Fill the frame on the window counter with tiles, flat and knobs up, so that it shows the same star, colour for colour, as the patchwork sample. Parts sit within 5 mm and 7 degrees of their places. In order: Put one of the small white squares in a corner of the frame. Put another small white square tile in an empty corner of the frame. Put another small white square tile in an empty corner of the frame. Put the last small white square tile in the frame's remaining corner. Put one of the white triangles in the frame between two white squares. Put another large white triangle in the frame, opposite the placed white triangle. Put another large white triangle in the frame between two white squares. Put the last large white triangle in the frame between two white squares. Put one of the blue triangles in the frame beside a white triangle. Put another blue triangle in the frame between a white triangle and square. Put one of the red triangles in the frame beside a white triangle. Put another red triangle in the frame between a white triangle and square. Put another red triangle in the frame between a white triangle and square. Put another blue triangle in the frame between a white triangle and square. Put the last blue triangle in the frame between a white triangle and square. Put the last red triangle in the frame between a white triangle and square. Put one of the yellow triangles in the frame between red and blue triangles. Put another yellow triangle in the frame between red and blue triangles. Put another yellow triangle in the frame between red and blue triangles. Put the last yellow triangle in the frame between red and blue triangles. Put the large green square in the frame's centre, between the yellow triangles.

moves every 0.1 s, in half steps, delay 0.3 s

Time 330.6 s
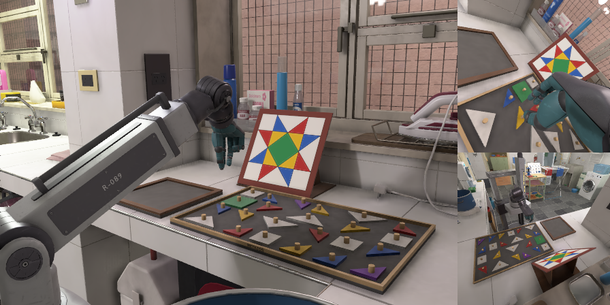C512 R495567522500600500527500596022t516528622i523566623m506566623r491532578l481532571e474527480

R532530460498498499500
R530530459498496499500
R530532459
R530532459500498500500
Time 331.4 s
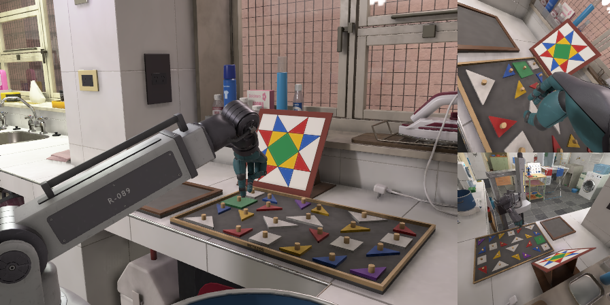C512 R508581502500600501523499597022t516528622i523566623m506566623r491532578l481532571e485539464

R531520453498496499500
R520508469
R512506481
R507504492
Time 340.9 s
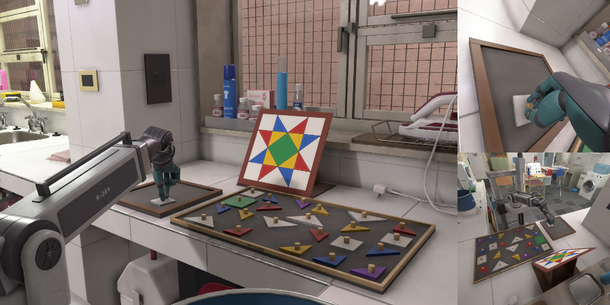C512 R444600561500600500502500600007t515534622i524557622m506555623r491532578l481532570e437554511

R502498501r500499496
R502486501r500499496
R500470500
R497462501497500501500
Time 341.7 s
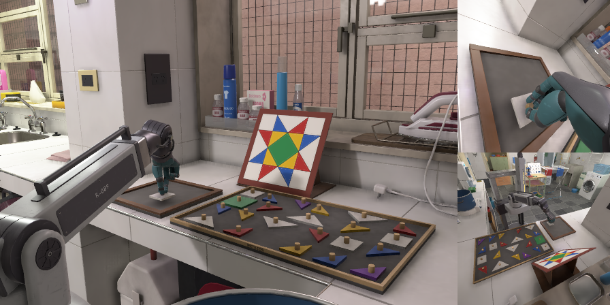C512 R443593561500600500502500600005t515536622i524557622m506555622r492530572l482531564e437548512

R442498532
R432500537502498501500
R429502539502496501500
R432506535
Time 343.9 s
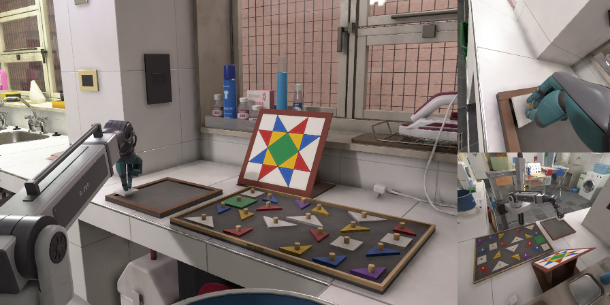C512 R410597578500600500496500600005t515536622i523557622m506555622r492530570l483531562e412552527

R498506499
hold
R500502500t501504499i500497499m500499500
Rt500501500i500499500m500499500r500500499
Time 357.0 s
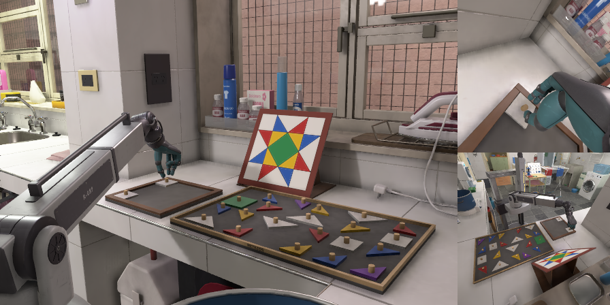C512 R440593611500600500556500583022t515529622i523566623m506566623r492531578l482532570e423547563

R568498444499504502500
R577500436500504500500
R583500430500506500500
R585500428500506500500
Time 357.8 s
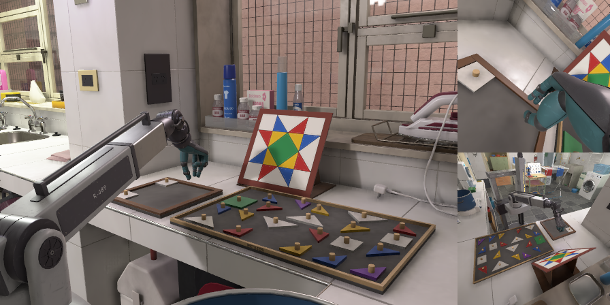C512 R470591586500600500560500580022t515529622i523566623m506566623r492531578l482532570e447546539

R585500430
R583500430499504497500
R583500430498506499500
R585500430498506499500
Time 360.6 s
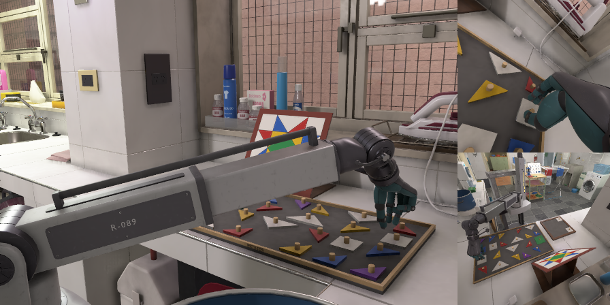C512 R594595480500600501578500563022t515529622i523566623m506566623r492531578l482532570e551548454

hold
R499500502
hold
hold
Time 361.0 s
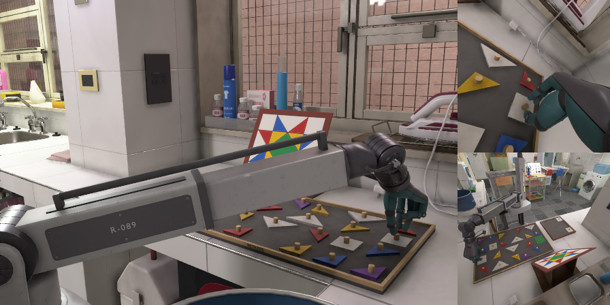C512 R596596477500600500578500562022t515529622i523566623m506566623r492531578l482532570e553549453

hold
R499500504
R496500505
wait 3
R499510502
R499520502t500502500i500495499m500499500
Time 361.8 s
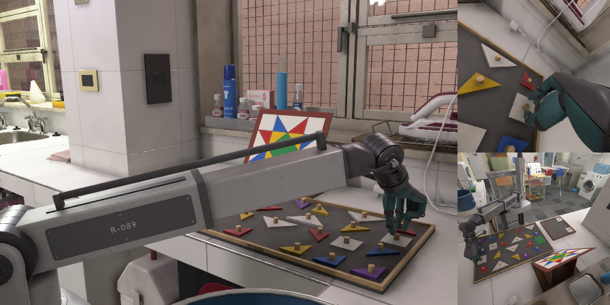C512 R596596478500600500578500562022t515529622i523566623m506566623r492531578l482532570e552549453

R499520502t500505500i500492499m500496500
R499516502t500505500m500496500
Rt500505500m500496500
Rt500504500i500497499m500496500
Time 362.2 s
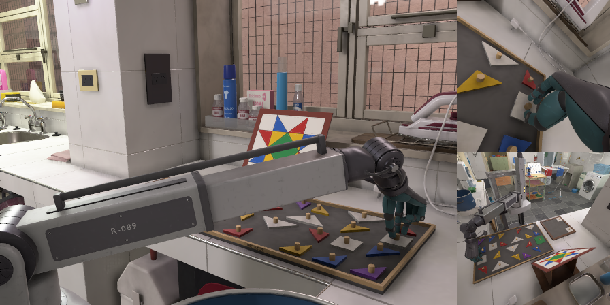C512 R595599478500600500578500562017t515531622i523562623m506565623r492531578l482532570e552552453

Rt500504500i500496499m500496500
Rt500505500i500497499m500495500
R501500503t500499500i500506501m500495500
Rt500504498i500505501m500499499r500500499
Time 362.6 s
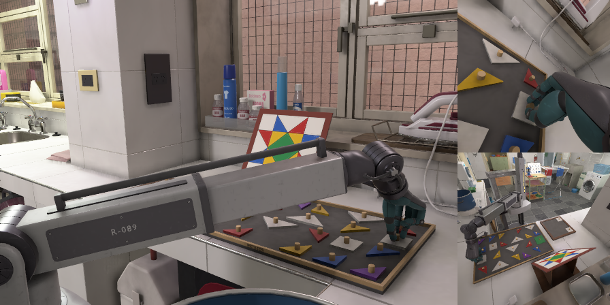C512 R595600478500600500578500562008t515536622i524557622m506559623r492531578l482532570e552553453

Rt500506498r500499496l501499497
Rt500507498i500499500m500499499l501499496
Rt500504499m500497499r500499496
Rr500499496l501500497
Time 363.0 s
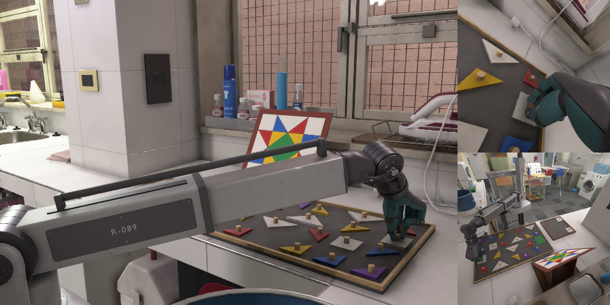C512 R596600478500600500578500562008t515537622i524561622m507559623r492531577l482532569e552553453

R499496502m499496498
R499482502r500500497
R499466502
R496460505
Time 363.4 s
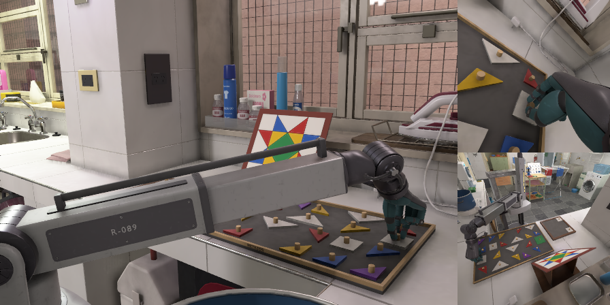C512 R596600478500600500578500562007t516538622i524560622m506559623r492530573l483531565e552553453

R489462509
R477470520
R465482533
R450492547
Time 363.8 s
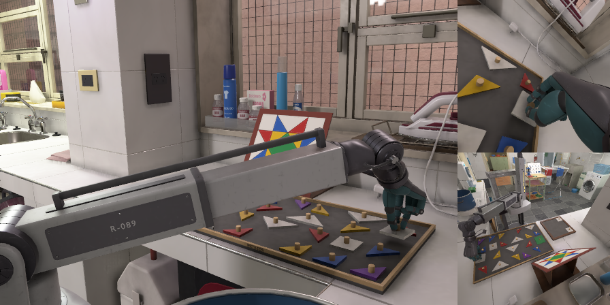C512 R595592479500600500578500562006t516538622i524560622m506559623r492530572l483531564e552546454

R436496557
R426500563500498500500
R422500568
R422500570
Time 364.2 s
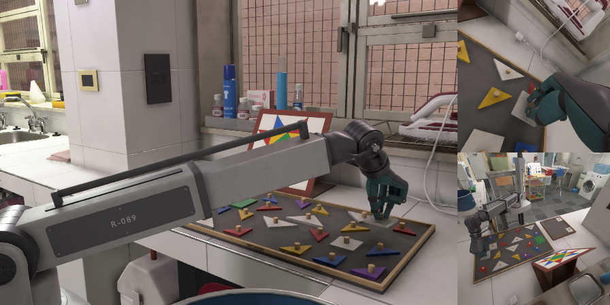C512 R584590488500600500578500562006t516538622i524560622m506559623r492530572l483531564e541544462

R422500570
R422500568t498503499r500500498l501500500
R420500569t498504499
R422500570502498501500r500500497l501500499
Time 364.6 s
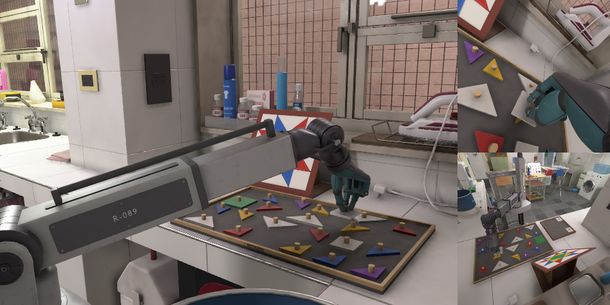C512 R566590503500600500578500563006t516538622i524560622m506559623r492530572l483531564e525545474

R422500568
R422500568499498502500
R422500568
R422500570
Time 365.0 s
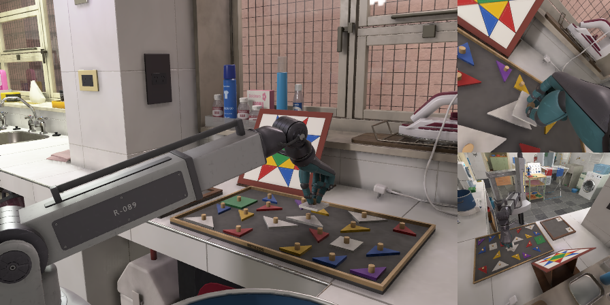C512 R548590518501600500577499563006t515538622i524560622m506559623r492530570l483531563e508545486

R422500570
R422500568502498501500
R422500568
R422500568499498502500
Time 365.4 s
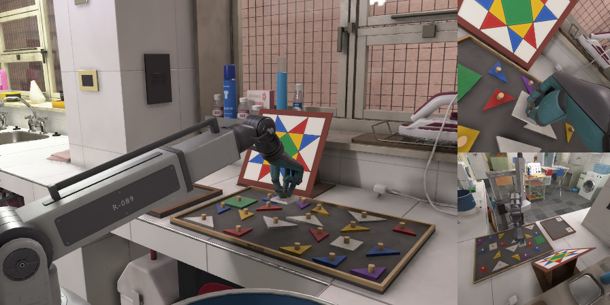C512 R531590533500600499577500564006t515538622i524560622m506559623r492530570l483531562e493545498

R420500567
R422500568
R422502568502498501500
R422502568
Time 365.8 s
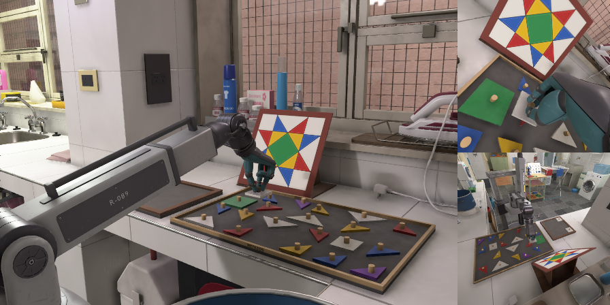C512 R513590548500600499576500565006t515538622i524560622m506559623r492530570l483531562e478545510

R422500568
R422500568
R423500566499498502500
R428504563
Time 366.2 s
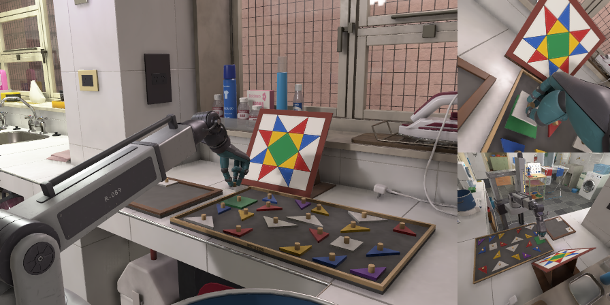C512 R495590563500600500576500565006t515538622i524560622m506559623r492530570l483531562e463545523

R436510557
R448514546
R460514534
R474512523502498501500
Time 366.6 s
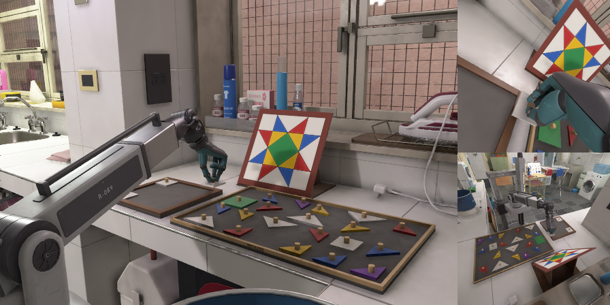C512 R479591577500600499575500566006t515538622i524560622m506559623r492530570l483531562e450546535

R485510514t499502499
R494504506
R499500504
R502500501
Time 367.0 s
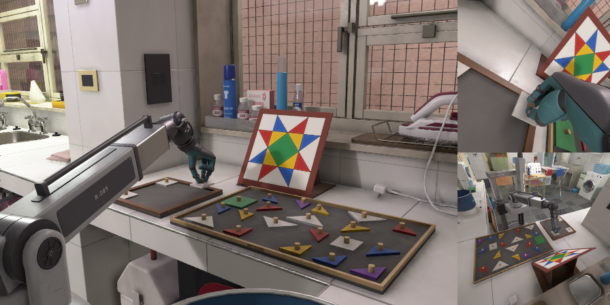C512 R472594583500600500575500566007t515538622i524560622m506559623r492530570l483531562e445548539

hold
hold
hold
hold
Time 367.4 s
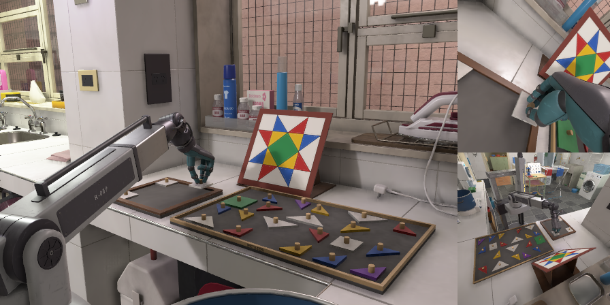C512 R472594583500600500575500566007t515537622i524560622m506559623r492530570l483531562e445548540

R504500499
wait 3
R502508501
R501518503
R501518503
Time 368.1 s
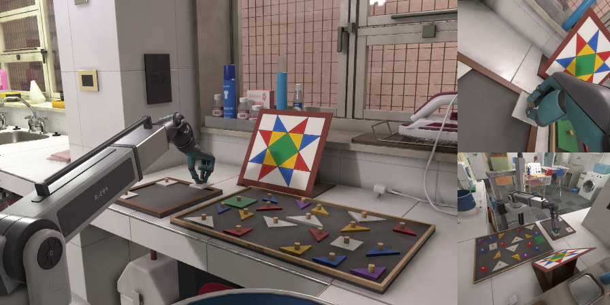C512 R472594583500600500575500566007t515537622i524560622m506559623r492530570l483531562e445548540

R502516501
R503514499
R503514499
R504510501
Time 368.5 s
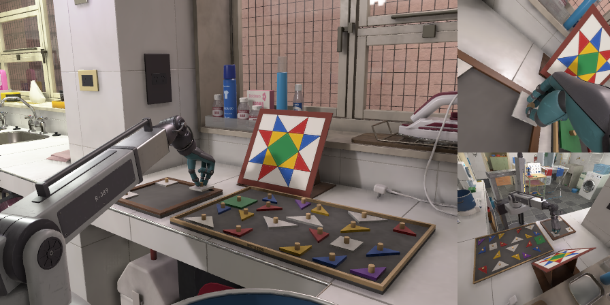C512 R472597584500600500575500566007t515537622i524560622m506559623r492530570l483531562e445551540

R506506502
hold
R504502499m500498499r499500500l500500501
Rt500501500m500499500r499500500
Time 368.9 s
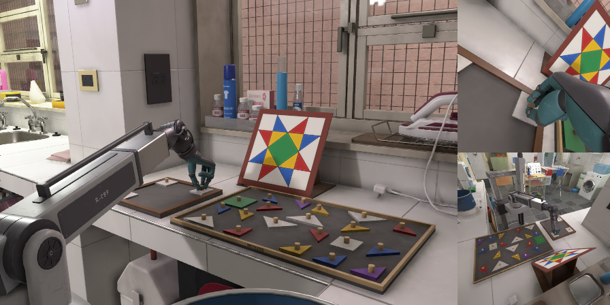C512 R472600584500600500575500566007t515537622i524560622m506559623r492530570l483531562e445553540

Rt500499500m500501500r501500500l501500500
Ri500501500r501500500l501500500
Ri500502500m500502500
Rt500499500
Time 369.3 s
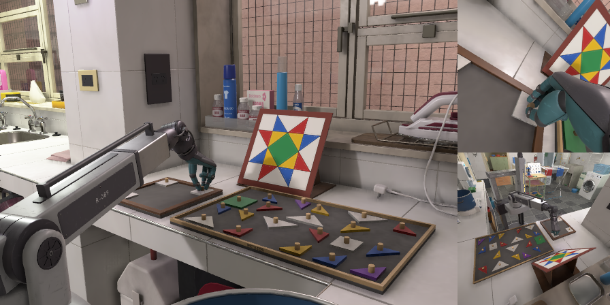C512 R473600583500600500575500566008t515536622i524560622m506559623r492530570l482531563e446554540

Rt500497500i500504500m500503500
Rt500496500m500504500
Rt500495500r499500502l500500502
Rr499501503l500500504
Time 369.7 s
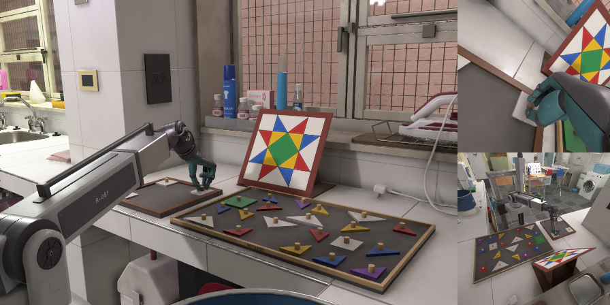C512 R473600583500600500575500566011t515535622i524562622m506561623r493530570l483531562e446554540

Rl500500505
Rr499501503l500500504
Ri500500501r499501503
Rr500501503l500501502
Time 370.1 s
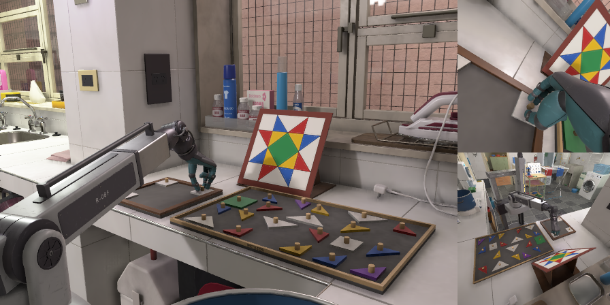C512 R473600583500600500575500566019t515530622i524565622m506564623r492530573l483531565e446554540

Rl500501502
R502498501i500501500m501502500r500500501l500501502
R502486501l500501502
R502472501m500501500
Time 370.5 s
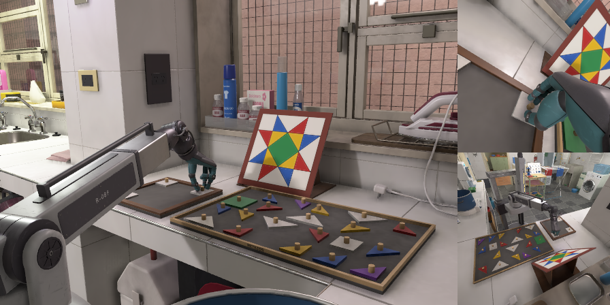C512 R473600583500600500575500566020t515530622i524565623m506564623r492532577l482531569e446554540

R503466497
R509468490500502500500
R521478479500504500500
R532486464500508500500
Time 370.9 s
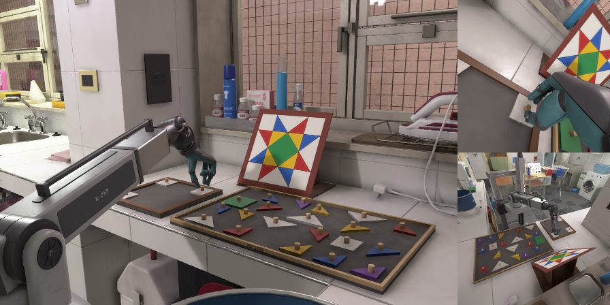C512 R473595583500600500575500566021t515530622i524566623m506566623r491531578l482532570e446549540

R546494447500510500500
R556498436498512499500
R564500428498516499500
R569500421500516500500
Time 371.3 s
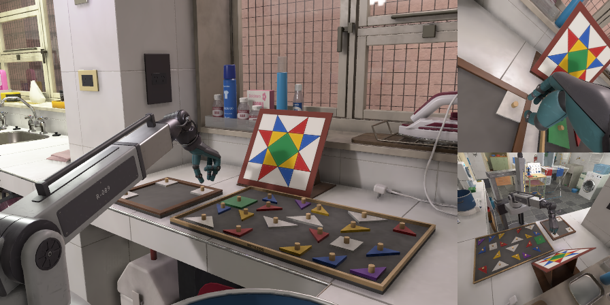C512 R480591575500600501578500562021t515530622i524566623m506566623r491531578l482532570e450546533

R571500420500516500500
R571500422498516499500
R569500421498516499500
R569500421500516500500
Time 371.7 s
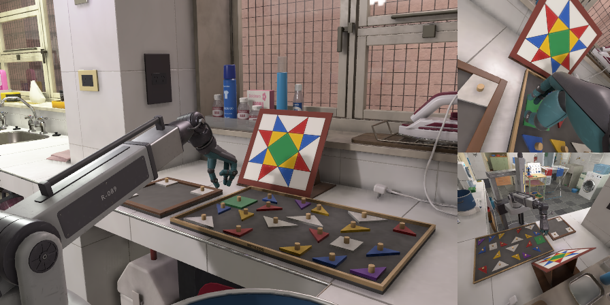C512 R494591558500600501585500553021t515530622i524566623m506566623r491531578l482532570e460547520

R571502422500516500500
R571502420498518499500
R569500419498518499500
R569500421498516499500
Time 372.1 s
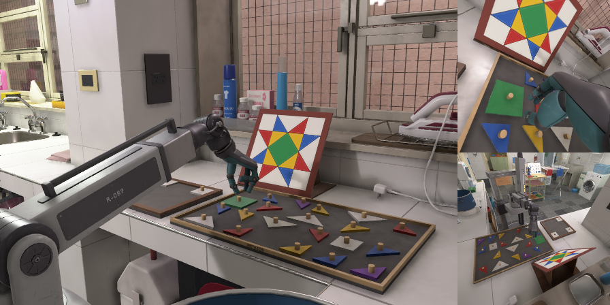C512 R510591540499600501591500542021t515530622i524566623m506566623r491531578l482532570e471547507

R571500422498516499500
R571500422498516499500
R569500421499516497500
R569502421499516497500
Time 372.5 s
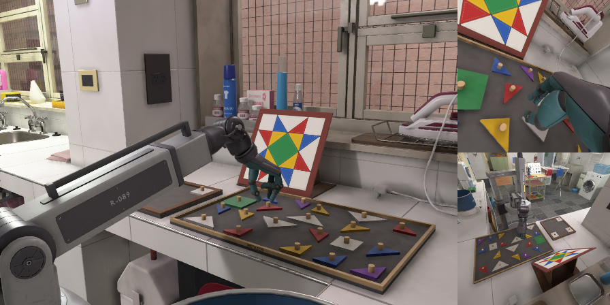C512 R525591522499600501595501530021t515530622i524566623m506566623r491531578l482532570e482547494

R569502421498516499500
R569500421498518499500
R569500421498518499500
R568502423498516499500
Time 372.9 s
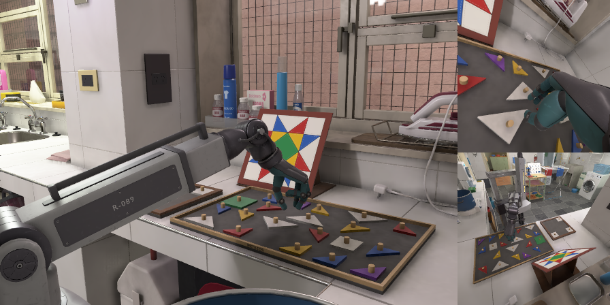C512 R541591504500600500598500518021t515530622i524566623m506566623r491531578l482532570e494547482

R564506428498514499500
R558510436501514498500
R546514447501512498500
R535518461498508499500
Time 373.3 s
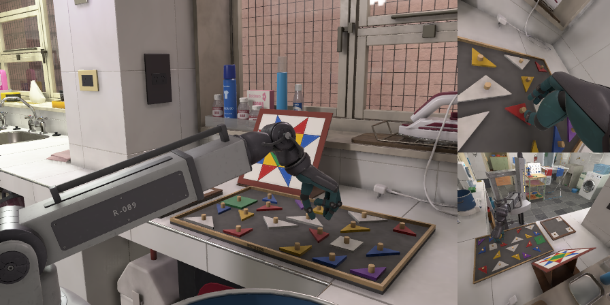C512 R556592486499600500600501506021t515530622i524566623m506566623r491531578l482532570e507547471

R525516474498506499500
R516512484
R507506492
hold
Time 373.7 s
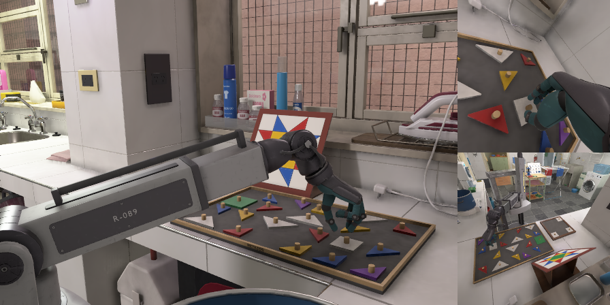C512 R564595477499600500600501499021t515530622i524566623m506566623r491531578l482532570e514550465

hold
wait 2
R499500504
hold
R499500504
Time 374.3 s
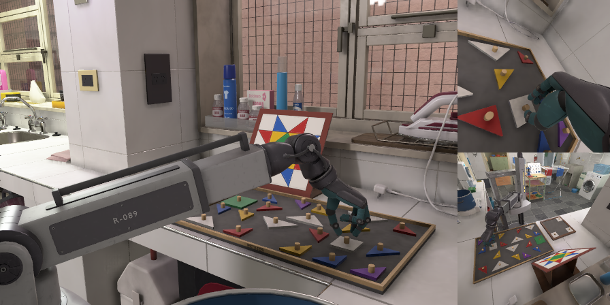C512 R565596475500600500600500498021t515530622i524566623m506566623r491531578l482532570e514550464

R499500502500502500500
hold
R501500503
R501506503
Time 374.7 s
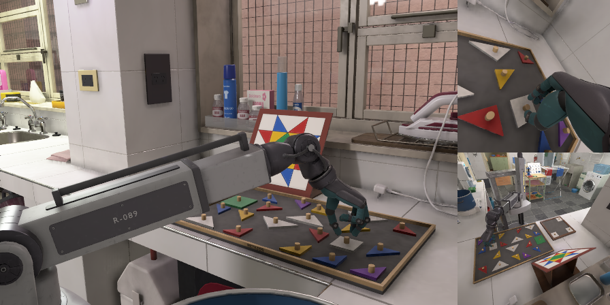C512 R564596476500600500600500498021t515530622i524566623m506566623r491531578l482532570e514550465

R500516500
R499520497t500505500i500494499m500497500
R500518500t500506500i500492499m500496500
R499512502t500506500m500496500
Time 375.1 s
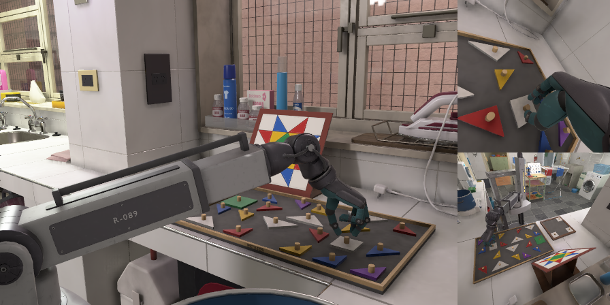C512 R565597476500600500600500497021t515530622i524566623m506566623r491531578l482532570e514552464

Rt500505500i500496499m500495500
Rt500505500i500495499m500496500
Rt500500499i500501500m500495500
Rm500495500
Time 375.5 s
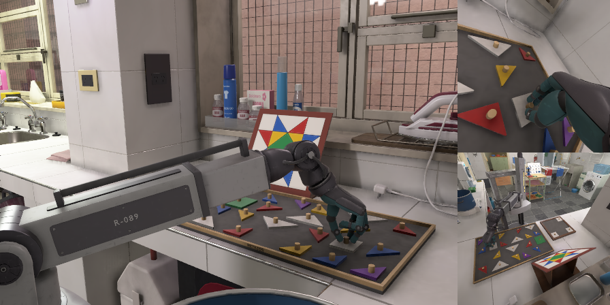C512 R564600475500600500600500497010t515535622i524559622m506562623r491531578l482532570e514554464

Rt501503499i499499500m501500500
Rt501509498i499495499m500500499r500499498l501500499
Rt501508498i499496499r500499496l501499497
Rt501506498m500499499l501499496
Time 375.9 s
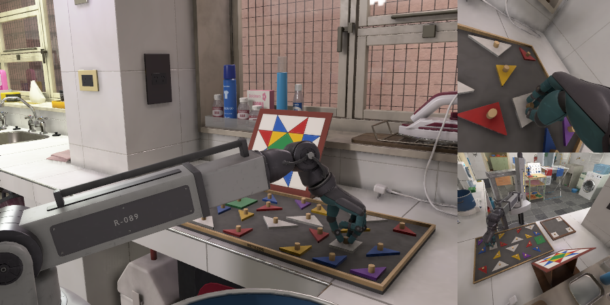C512 R564600475500600500600500497007t515535622i524559622m506557623r491531578l482532570e514554464

Rm500498499r500499496
Rr500499496l501500497
R501492503r500499496
R501474503
